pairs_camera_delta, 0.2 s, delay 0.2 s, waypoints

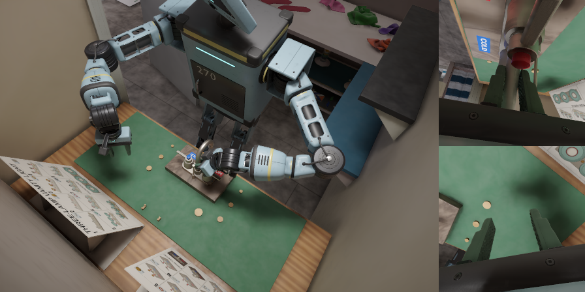R -371 25 1007, -7 58 81, -98 11 -16, 50. L -83 72 1091, -59 11 80, -57 64 -51, 19. Base. Camera 1058, 7 -58 -81

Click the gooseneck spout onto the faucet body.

R: position x=+0 y=+0 z=+0 | L: position x=+0 y=-2 z=-2 rotation rx=-0.5 ry=+0.0 rz=-0.5 grip=+11 | base forward=+0 left=+0 turn_left=+0.0
